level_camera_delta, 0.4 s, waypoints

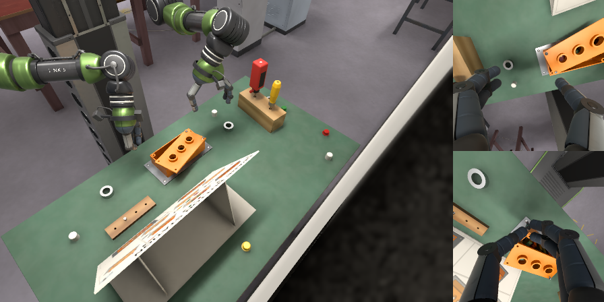R -246 641 508, 0 100 0, -9 0 100, 3, tips 0 -10 144, 12 10 146, -12 9 145. L -16 569 626, 8 100 -2, -91 7 -41, 90, tips 0 54 145, 12 -53 147, -12 -53 147. Base. Camera 1604, 5 79 61, 100 -6 0

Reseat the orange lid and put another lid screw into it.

R499500499500500500498t500501500i500498500m500500500 L437545437500567497501t500500500i500500500m500500500 B500500500
